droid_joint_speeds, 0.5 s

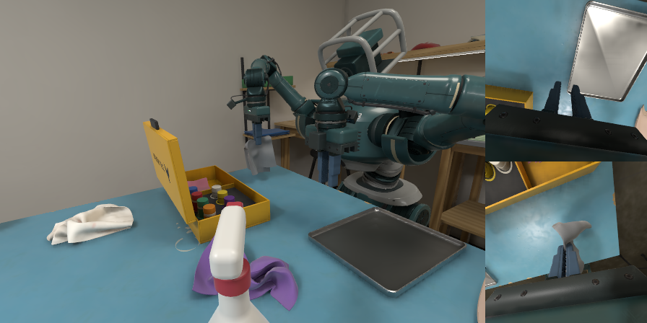R joints 146 24 -125 103 -42 78 59, 396 -101 151, 0 0 -100, -3 -100 0, 3. L joints 126 56 -105 109 -66 98 -127, 401 252 123, 0 0 -100, -1 100 0, 20. Torso joints 259. Base. Camera 792 668 338, -38 -88 -29, -91 41 -6

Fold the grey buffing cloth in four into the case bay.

[-0.02, 0.03, -0.01, -0.03, -0.03, 0.03, 0.66, 1.00, 0.00, 0.00, 0.00, 0.00, 0.00, 0.00, 0.00, 0.82, 0.000, 0.000, 0.000, 0.000]
